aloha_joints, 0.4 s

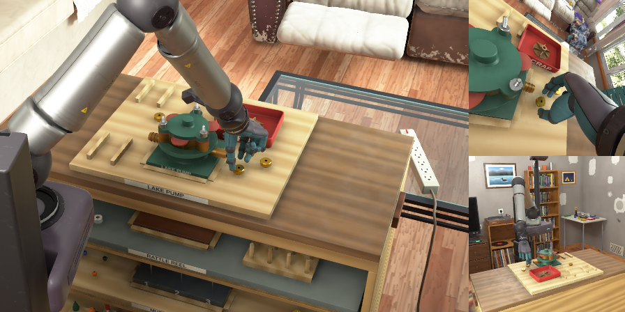R joints 62 43 17 104 25 5 -49, 457 -354 56, -7 4 -100, 88 -46 -8, 33, tips 15 22 125, 24 71 125, 6 71 125, -10 40 66, -21 39 59. Torso joints 786. Camera -941 -430 1107, 80 5 -60, 9 -100 3
[1.080, 0.749, 0.302, 1.811, 0.434, 0.082, -0.852, 0.35, 0.015, 0.022, 0.125, 0.024, 0.071, 0.125, 0.006, 0.071, 0.125, -0.010, 0.040, 0.066, -0.021, 0.039, 0.059, 0.786]

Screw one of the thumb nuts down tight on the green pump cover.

[1.088, 0.811, 0.314, 1.789, 0.421, 0.054, -0.859, 0.35, 0.015, 0.022, 0.125, 0.024, 0.071, 0.125, 0.006, 0.071, 0.125, -0.010, 0.040, 0.065, -0.021, 0.039, 0.059, 0.786]
